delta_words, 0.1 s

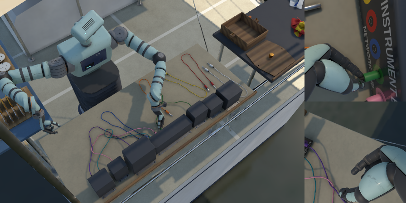R -576 1408 733, 87 49 -5, -44 71 -55, 18, tips 13 18 105, 13 61 105, 5 37 62. L -1 1587 824, -7 34 -94, -38 -88 -29, 0, tips 9 -34 104, 15 -47 106, 6 -38 53. Base. Camera 1628, -3 84 54, 100 3 0

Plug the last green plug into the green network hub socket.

R right 1 down 1 near 2 tipaway 0 open 1t500500500i500500500m500500500 L right 6 near 8 tipaway 0t505488497i501512496m500500500 B500500500
